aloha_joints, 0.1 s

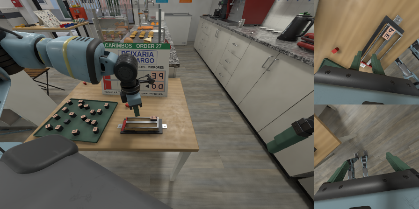R joints 138 52 -80 123 -68 104 -106, 400 -220 214, 0 0 -100, 0 -100 0, 110. L joints -31 129 60 117 101 -75 14, 462 250 77, 1 0 -100, -73 -68 -1, 29. Torso joints 337. Base. Camera 211 33 440, 64 29 -71, 41 -91 0
[-0.545, 2.252, 1.041, 2.045, 1.760, -1.305, 0.237, 0.26, 2.415, 0.908, -1.390, 2.140, -1.191, 1.812, -1.848, 1.00, 0.337, 0.000, 0.000, 0.000]

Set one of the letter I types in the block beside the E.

[-0.481, 2.076, 0.972, 2.063, 1.732, -1.348, 0.410, 0.26, 2.414, 0.907, -1.391, 2.140, -1.191, 1.812, -1.847, 1.00, 0.337, 0.000, 0.000, 0.000]
